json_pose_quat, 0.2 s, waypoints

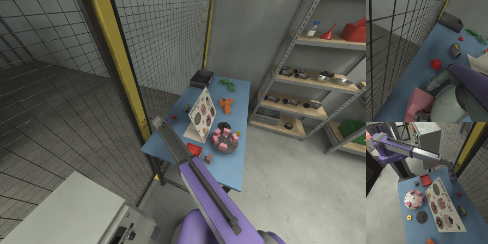R 626 634 46, 3 24 -97, 99 -11 0, 25, tips 15 26 121, 23 65 123, 6 66 122, -8 31 76, -18 32 68. Base. Camera 31 204 836, 64 26 -72, 38 -92 0
{"arm": {"position": [0.626, 0.634, 0.046], "rotation": [0.082, -0.738, -0.664, -0.091], "gripper": 0.025, "thumb": [0.015, 0.026, 0.121], "index": [0.023, 0.065, 0.123], "middle": [0.006, 0.066, 0.122], "ring": [-0.008, 0.031, 0.076], "little": [-0.018, 0.032, 0.068]}, "base": [0.000, 0.000, 0.000]}

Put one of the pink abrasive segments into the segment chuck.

{"arm": {"position": [0.627, 0.634, 0.046], "rotation": [0.082, -0.739, -0.663, -0.092], "gripper": 0.010, "thumb": [0.018, 0.055, 0.109], "index": [0.022, 0.048, 0.118], "middle": [0.005, 0.051, 0.116], "ring": [-0.008, 0.030, 0.072], "little": [-0.016, 0.031, 0.064]}}
